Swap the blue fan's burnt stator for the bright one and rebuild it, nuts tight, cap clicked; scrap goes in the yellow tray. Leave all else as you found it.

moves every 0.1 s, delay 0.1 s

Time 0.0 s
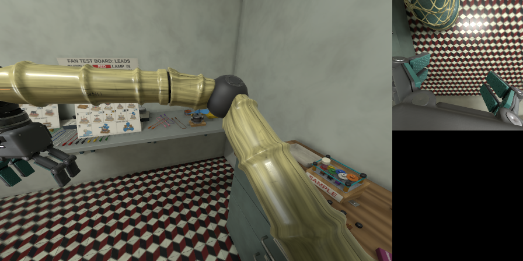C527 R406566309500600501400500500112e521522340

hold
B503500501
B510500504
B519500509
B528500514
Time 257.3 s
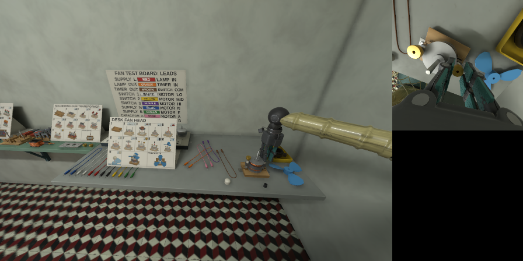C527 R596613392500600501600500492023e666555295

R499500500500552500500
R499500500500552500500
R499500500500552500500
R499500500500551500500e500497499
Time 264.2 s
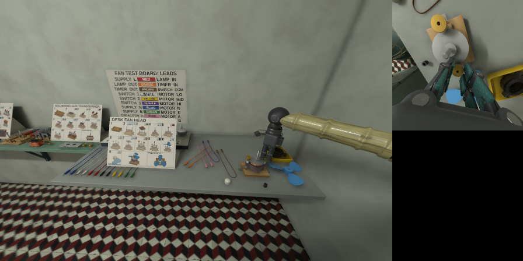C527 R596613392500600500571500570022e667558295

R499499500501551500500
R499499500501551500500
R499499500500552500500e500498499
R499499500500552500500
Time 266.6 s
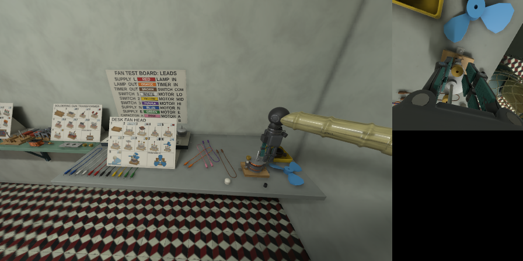C527 R596612392499600500496500400032e666552294

R499471499500494499500
R498466497500488500500
R497470493500481500500
R496479487500475500500
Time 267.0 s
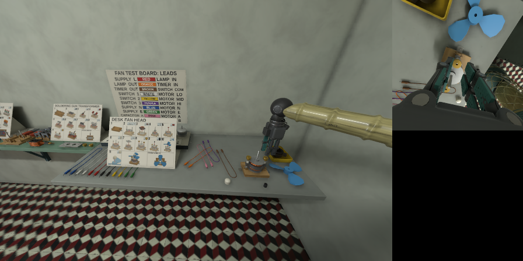C527 R596599390500600501513501401028e665548293

R494496478500472500500
R492512472500471500500
R491526469500471500500
R491534468499472500500e513519485
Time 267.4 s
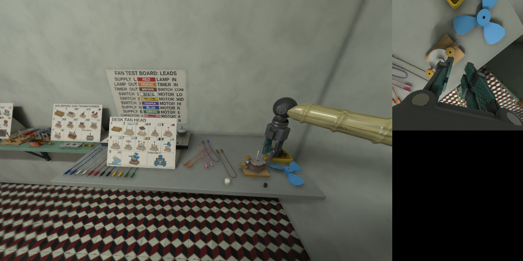C527 R593601381500600501548501412028e668549289

R492539470499472500500e511521488
R492540473499471500500e510520489
R494537478500471500500
R495532483500472500500
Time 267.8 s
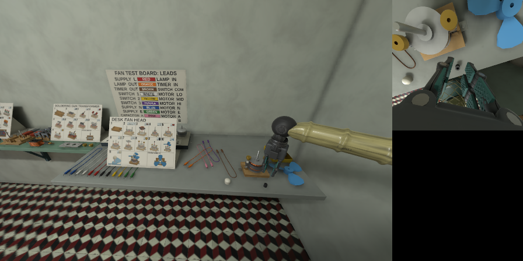C527 R590618369500600501580500441028e673558283

R497524488499472500500
R497517494500473500500
R498511497500478500500
R499506498500484500500
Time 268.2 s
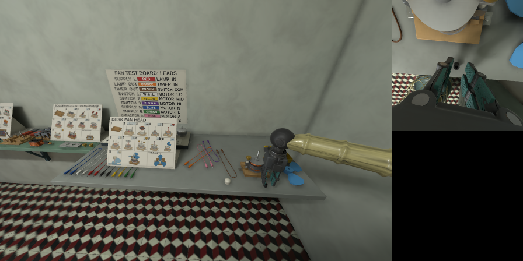C527 R589628364500600501598500480028e674562281

R500502500500491500500
hold
R499500500
hold
hold
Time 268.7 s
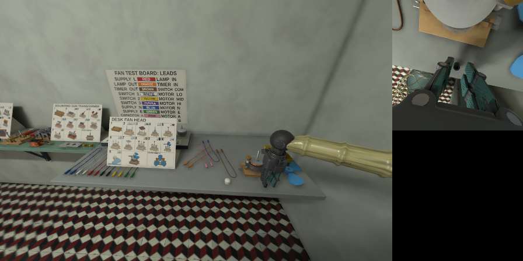C527 R589629364500600501599500488028e675562281

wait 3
R499503500
R498507501500501500500
R498511501
R499513500
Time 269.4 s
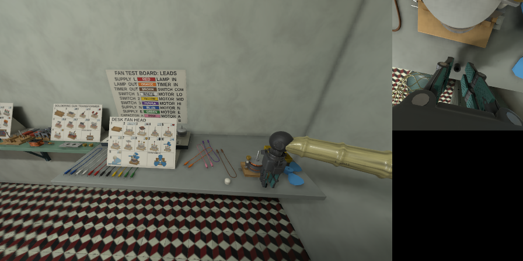C527 R588632365500600501599500487028e674563282

R500511500
R500507500
hold
hold
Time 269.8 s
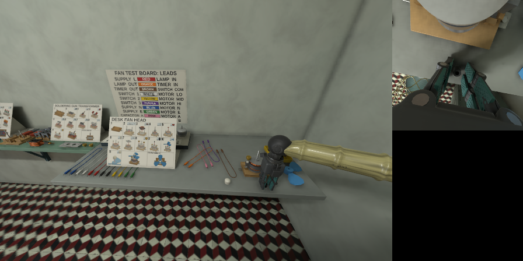C527 R588635365500600501599500487028e674564282

R499500500500500500480
R499500500
hold
hold
